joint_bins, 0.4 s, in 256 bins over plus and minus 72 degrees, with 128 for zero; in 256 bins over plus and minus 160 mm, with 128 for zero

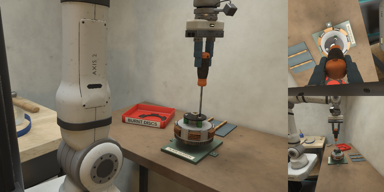R joints -2 -4 100 -1 84 97, 441 10 290, -1 -2 -100, -100 9 0, 31. Torso joints 392. Camera -158 -445 384, 61 75 -26, 78 -63 2

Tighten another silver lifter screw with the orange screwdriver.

129 129 127 129 129 218 0 128
